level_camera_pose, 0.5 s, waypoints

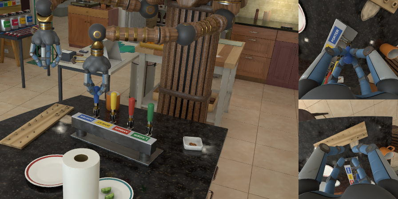R -477 558 1645, 0 100 0, 100 0 8, 42, tips 0 -31 179, 31 0 179, 1 31 178, -31 0 179. L -205 631 1518, 0 100 0, -75 0 66, 22, tips 0 21 178, 20 0 179, 0 -21 178, -22 0 178. Base. Camera 860, 3 40 92, 100 -8 0
R381640661500600500600500508042t500500500i500500500m500500500r500500500 L449658629500600500425500566022t500500500i500500500m500500500r500500500 B500500500

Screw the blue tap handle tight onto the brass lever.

Ri500499500 L449658629500600500508500600007t498489495i485501492m499517491r517500491
